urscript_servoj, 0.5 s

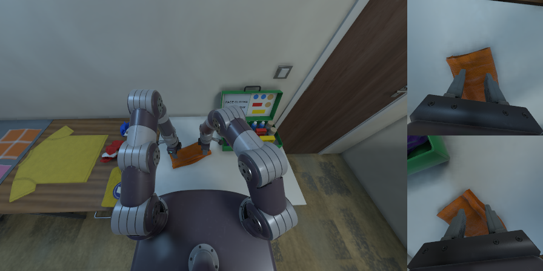R joints -24 42 37 73 2 27 -63, 452 -11 67, 0 2 -100, -100 8 0, 44. L joints -2 58 -4 115 4 10 -96, 429 177 66, 0 -1 -100, 100 -7 1, 44. Torso joints 736. Base. Head 0 54. Camera 16 1 842, 58 0 -81, 0 -100 0
servoj([-0.4182, 0.7297, 0.6509, 1.2714, 0.0379, 0.4758, -1.1027]) # right
rq_move(135) # right
servoj([-0.0264, 1.0037, -0.0612, 2.0150, 0.0656, 0.1779, -1.6803]) # left
rq_move(137) # left
set_torso([0.736])
set_base([0.000, 0.000, 0.0000])
set_head([0.0006, 0.9497])

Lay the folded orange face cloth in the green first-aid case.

servoj([-0.4685, 0.7061, 0.6625, 1.3011, 0.0534, 0.4397, -0.7157]) # right
servoj([-0.0358, 1.0562, -0.0954, 1.8642, 0.0866, 0.3188, -2.0460]) # left
set_head([-0.0008, 0.9493])
